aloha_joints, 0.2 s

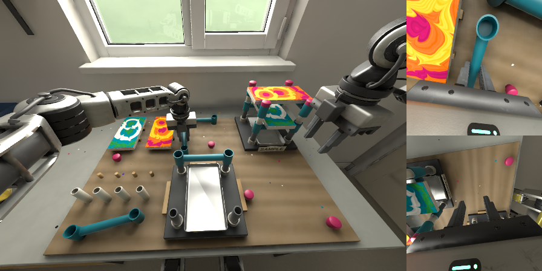R joints 97 74 -81 123 -80 102 -46, 344 -300 209, 0 0 -100, -99 -10 0, 42. L joints 82 13 -96 63 -94 79 -124, 537 65 34, 0 0 -100, 9 -100 0, 22. Torso joints 366. Base. Head -2 45. Camera 121 -3 462, 71 -3 -71, -4 -100 0
[1.432, 0.231, -1.679, 1.102, -1.633, 1.383, -2.168, 0.20, 1.694, 1.292, -1.419, 2.145, -1.389, 1.781, -0.797, 0.38, 0.366, 0.000, 0.000, 0.000, -0.037, 0.784]

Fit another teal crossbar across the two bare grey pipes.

[1.432, 0.231, -1.679, 1.102, -1.633, 1.384, -2.167, 0.00, 1.694, 1.291, -1.419, 2.145, -1.389, 1.781, -0.796, 0.38, 0.366, 0.000, 0.000, 0.000, -0.038, 0.784]
